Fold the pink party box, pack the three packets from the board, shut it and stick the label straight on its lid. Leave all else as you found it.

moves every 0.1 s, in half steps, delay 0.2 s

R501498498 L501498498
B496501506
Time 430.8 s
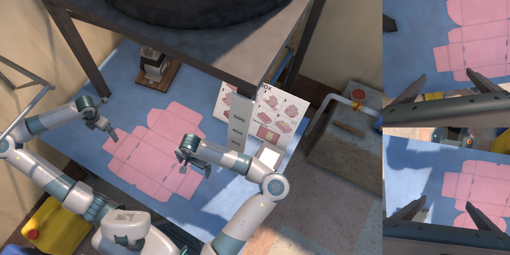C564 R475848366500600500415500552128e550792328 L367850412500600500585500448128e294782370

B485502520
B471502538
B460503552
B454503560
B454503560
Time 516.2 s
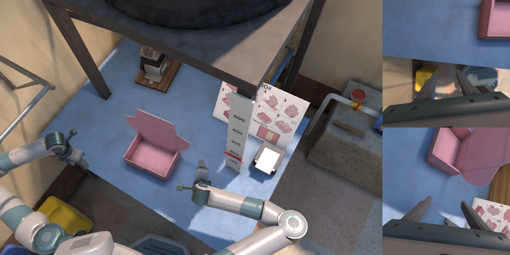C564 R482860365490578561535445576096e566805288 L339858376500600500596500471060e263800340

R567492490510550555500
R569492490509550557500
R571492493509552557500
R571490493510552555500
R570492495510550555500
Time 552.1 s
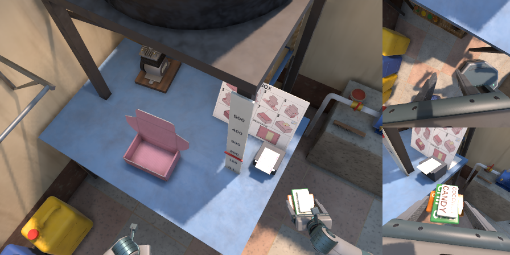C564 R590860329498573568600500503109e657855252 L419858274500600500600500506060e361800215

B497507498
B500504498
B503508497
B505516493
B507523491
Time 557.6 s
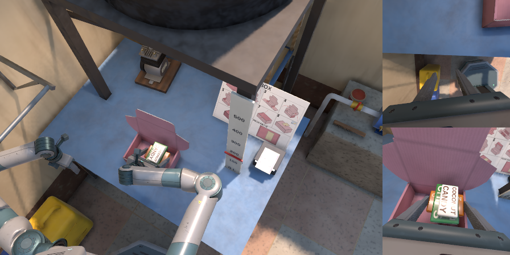C564 R426865393531573561589499455109e487805332 L329858371500600500593500464060e250800341

R493500504502498501500
hold
hold
R496532499500498500500
R491566502500496500500
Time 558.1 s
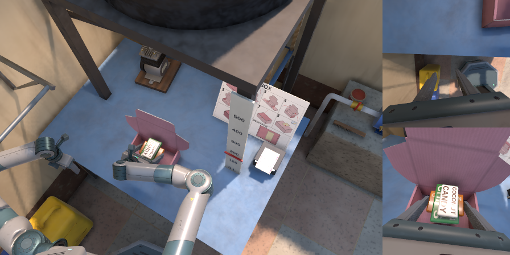C564 R422866396531573561589500455109e483806334 L329858371500600500593500464060e251800341

R494596500
R498596499
R501578496
R501552496
R501524496
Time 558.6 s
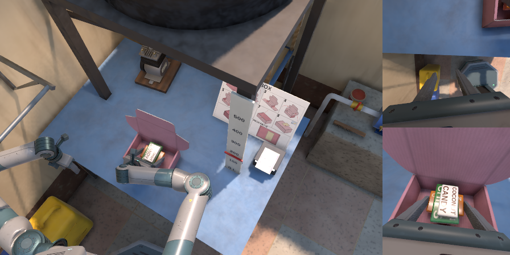C564 R421883397530573562590500457109e481817333 L329858371500600500593500464060e250800341

hold
R501500498
hold
hold
R501500498500500500490 L519498520496486499500
R501500498500500500517 L540498542494470498524
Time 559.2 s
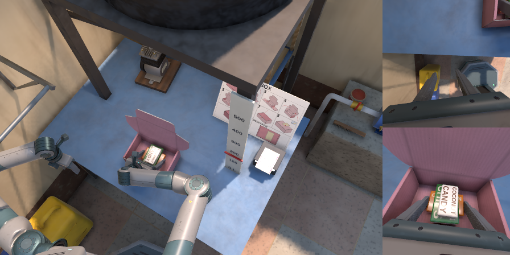C564 R421886396529573562590500457109e481819332 L329858371500600500593500464060e250800341

L555498561490458497500
R502492499 L559498564490456499500
R501458498e500470506 L559496564490454497500
R501422498 L557496564492456498500
R501394498 L557496564492454498500
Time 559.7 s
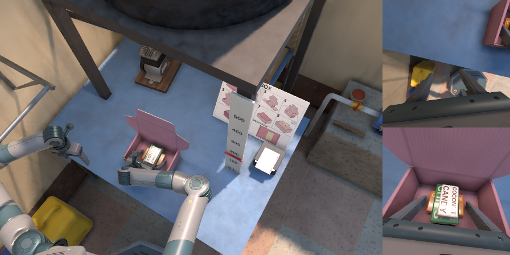C564 R421885396529573561590500457126e481818332 L339858383502600493600497490084e261802353

R501390498498498499500 L557498564492456498500
R499398502495486496500 L559498564492454498500
R498408506491472493460 L560498567492456498500e562504545
R498414508488460490460 L560496567490456497500e565502543
R498416506486456490460 L561496565490456497500e565498541
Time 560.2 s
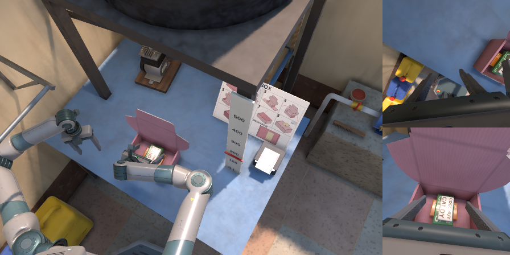C564 R421866397528574562592498461126e483807334 L350858396506599488598496521084e271804361

R499418504486454492473 L559496564492454498500e568502540
R498420501486454492500 L558496566492454498500
R499418502486454492500 L558498566492454498500
R500418500486454490500 L558498566492456498500
R502418499486454490500 L558498566492456498500
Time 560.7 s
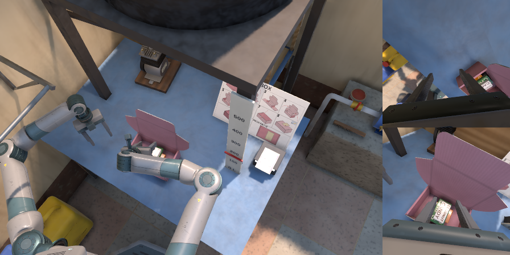C564 R420849398513579561599489493060e491791331 L362858410513598483585498552084e285804370

R505420495486454492500 L558496566492456498500
R509420496486456492500e527446477 L560496567492454498500
R513420497486456492500 L560496567492454498500
R518422503486454490500 L560496567492454498500
R523426508486454492500 L557496564492458498500
